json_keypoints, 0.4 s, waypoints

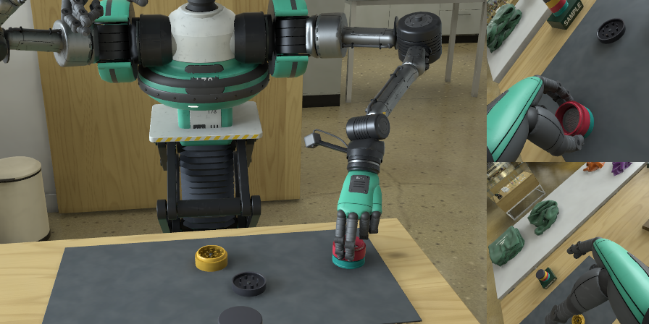R 490 -151 456, 55 65 -52, 65 -73 -22, 96, tips 15 -12 123, 24 105 124, 6 106 125, -10 40 66, -22 39 60. L 550 248 33, -1 1 -100, -94 35 1, 52, tips 15 -11 124, 24 -77 126, 6 -79 125, -10 -42 56, -22 -42 51. Camera 1527 -17 590, -93 7 -36, 8 100 -1
{"right": {"points": [423.9, -228.9, 518.5, 452.0, -108.5, 468.7, 527.5, -192.7, 442.8], "thumb": [15.0, -12.3, 123.0], "index": [23.7, 105.4, 124.3], "middle": [6.1, 106.3, 125.3], "ring": [-9.7, 39.9, 66.3], "little": [-21.6, 39.4, 60.0]}, "left": {"points": [551.1, 247.1, 153.3, 516.4, 260.7, 33.7, 584.1, 235.2, 33.0], "thumb": [14.6, -10.8, 124.0], "index": [23.9, -77.3, 125.6], "middle": [6.2, -78.9, 124.8], "ring": [-10.4, -41.9, 56.4], "little": [-21.9, -41.7, 51.4]}}

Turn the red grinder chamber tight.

{"right": {"points": [425.5, -228.7, 518.1, 453.6, -108.3, 468.3, 529.0, -192.6, 442.3], "thumb": [14.9, -12.0, 123.1], "index": [23.8, 105.4, 124.3], "middle": [5.4, 106.3, 125.3], "ring": [-9.7, 40.2, 66.0], "little": [-21.5, 39.4, 59.9]}, "left": {"points": [549.6, 246.2, 145.9, 530.7, 269.5, 26.2, 566.8, 224.2, 25.7], "thumb": [16.9, -33.9, 120.7], "index": [22.7, -67.3, 124.2], "middle": [6.2, -67.5, 123.1], "ring": [-10.2, -41.8, 56.4], "little": [-21.3, -41.2, 51.7]}}
